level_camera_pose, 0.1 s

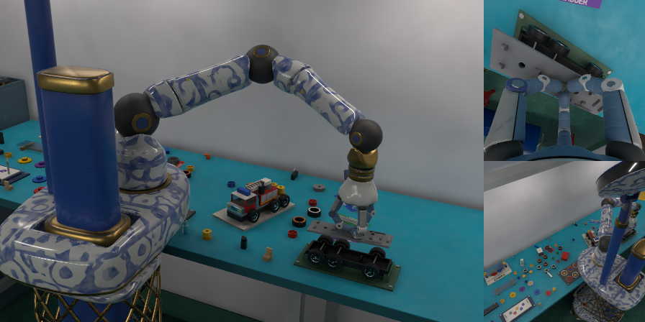R 285 662 1148, -1 100 0, 91 1 -41, 10, tips 0 -13 132, 12 7 132, -12 6 132. Base. Camera 757, 1 39 92, 100 -2 0
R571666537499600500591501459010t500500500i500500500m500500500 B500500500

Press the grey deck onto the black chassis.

R572671535500600500591500458000t500507495i491495493m509494493
